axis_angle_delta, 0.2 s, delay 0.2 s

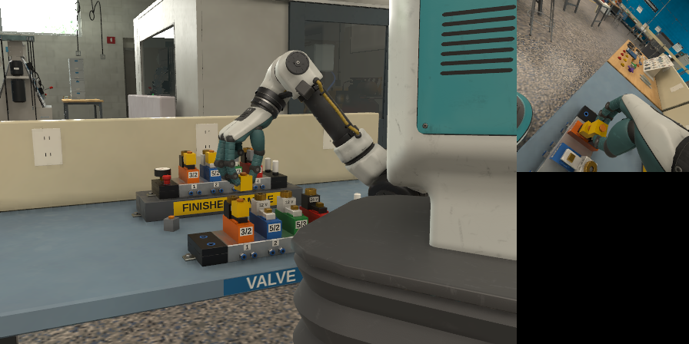R 436 -223 155, 0 0 -100, 50 87 0, 20, tips 15 28 124, 25 63 125, 7 64 124, -10 43 56, -22 42 51. Base. Camera -65 526 323, 52 -84 -17, -85 -53 0

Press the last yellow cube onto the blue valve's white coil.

position: 0.0 0.1 0.1; rotation: -0.70 -0.68 -0.21 0.1; gripper: 0.6; thumb: 0.3 2.5 -0.8; index: -0.3 -1.3 -0.5; middle: -0.1 -1.0 -0.5; ring: 0.0 -0.1 0.0; little: 0.1 -0.1 0.1
base: -1.7 -1.0 -4.6
